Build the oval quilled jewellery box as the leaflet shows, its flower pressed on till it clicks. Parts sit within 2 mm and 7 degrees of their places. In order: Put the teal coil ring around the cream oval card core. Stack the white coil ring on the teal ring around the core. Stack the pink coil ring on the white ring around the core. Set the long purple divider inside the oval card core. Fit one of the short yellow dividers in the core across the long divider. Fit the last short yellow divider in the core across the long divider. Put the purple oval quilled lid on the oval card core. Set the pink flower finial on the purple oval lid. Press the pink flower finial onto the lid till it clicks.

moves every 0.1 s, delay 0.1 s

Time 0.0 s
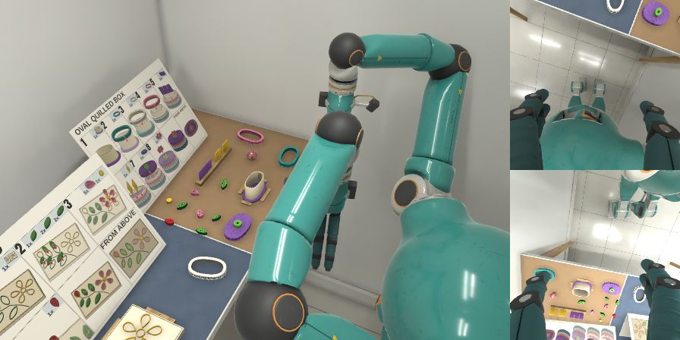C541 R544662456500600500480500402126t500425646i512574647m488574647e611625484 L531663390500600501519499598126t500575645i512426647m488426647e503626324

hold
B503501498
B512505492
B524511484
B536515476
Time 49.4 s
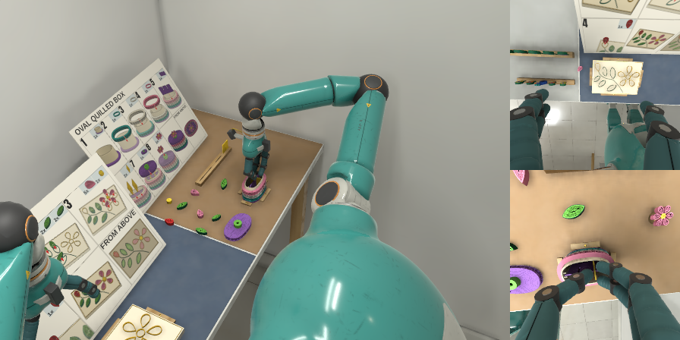C541 R497713488502600505547495588005t500489645i512510646m488510646e571649493 L419664342500600500545500590126t500575645i512426647m488426647e430641277

R499485502500501500500
R496485508499508500500i500501500
R492490514499514500500t500496500i500504500m500504500
R490496517500517500500i500504500
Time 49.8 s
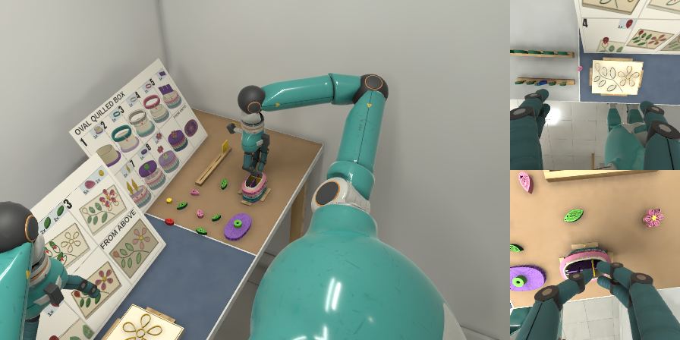C541 R496708489502600504552496586005t500489645i512511647m488510646e570650494 L419664341500600501545500590126t500575645i512426647m488426647e430641277

R490499518500518500500t500496500m500504500
R490500518500518501500
R490500518500518501500
R490500518500518500500
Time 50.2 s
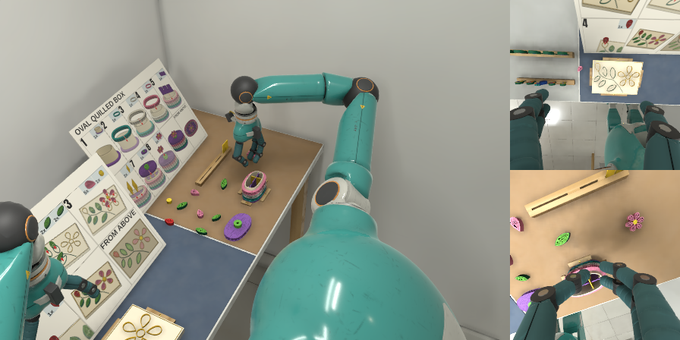C541 R491707498502600503574497567014t500484645i512515647m488515646e564655497 L419664342500600500545500590126t500575645i512426647m488426647e430641277

R490500518500518500500
R490500518500518501500
R490500518500518501500e489506504
R490500518500518500500e488506504
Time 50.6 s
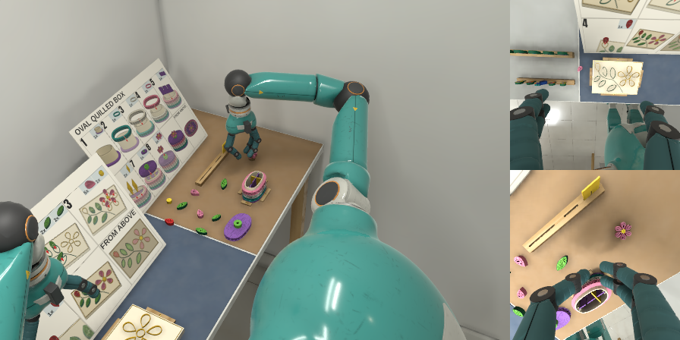C541 R487707506502600501590498544014t500484645i512515647m488515646e559659500 L419664342500600500545500590126t500575645i512426647m488426647e430641277

R490500518500518500500e487507504
R490501517500518500500e488506503
R490500518501518501500e487506503
R490499518501518501500
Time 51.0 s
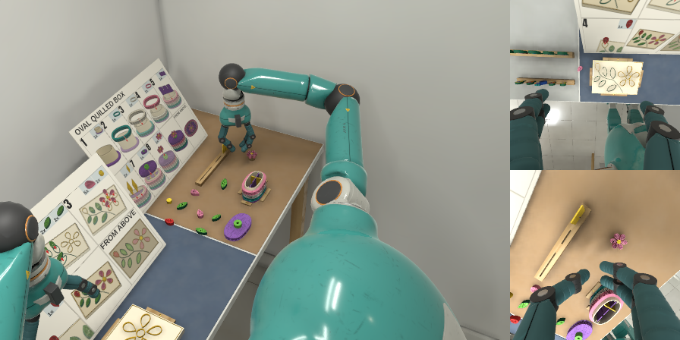C541 R482707514502600500598498518014t500484645i512515647m488515646e553661501 L419664342500600500545500590126t500575645i512426647m488426647e430641277

R490500518500518500500
R490500518500518500500
R490501518501518500500
R490500517501517501500
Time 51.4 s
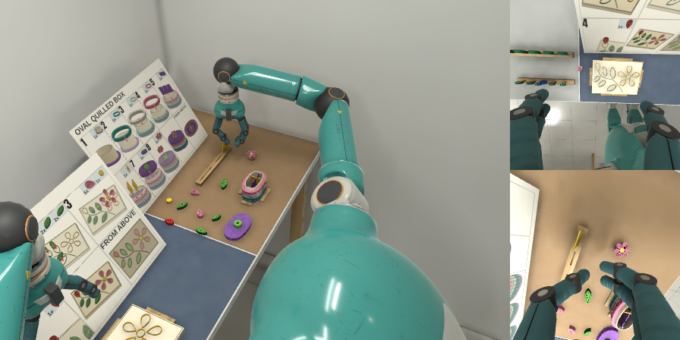C541 R478707521501600500600499491014t500484645i512515647m488515646e547665502 L419664342500600500545500590126t500575645i512426647m488426647e430641277

R490500517500517501500
R490501518500518501500
R491504517501517500500
R493508512501512500500
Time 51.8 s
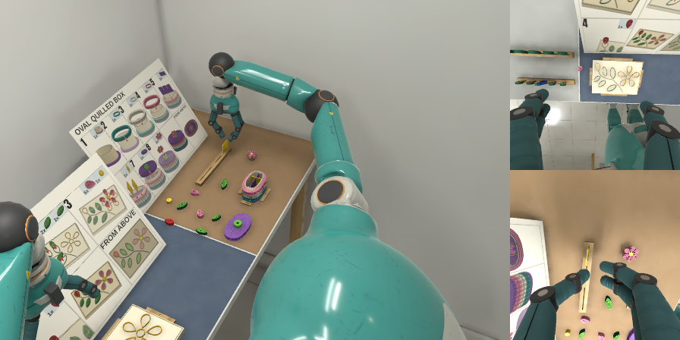C541 R473707529500600499594500465014t500484645i512515647m488515646e540667502 L419664342500600500545500590126t500575645i512426647m488426647e430641277

R496511507501507500500
R499508503
hold
R500500500500500501500
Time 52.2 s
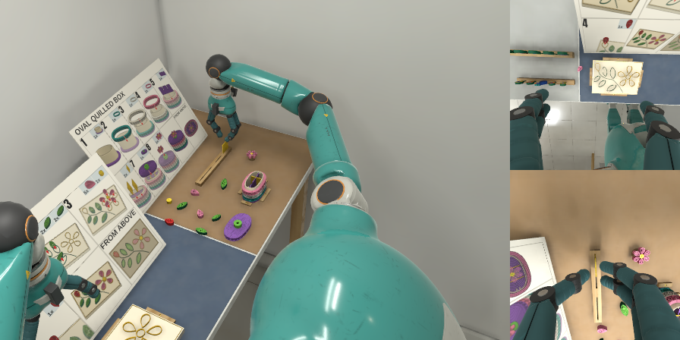C541 R472711532500600500590500457014t500484645i512515647m488515646e539668502 L419664342500600500545500590126t500575645i512426647m488426647e430641277

hold
hold
R499504499
R499509499
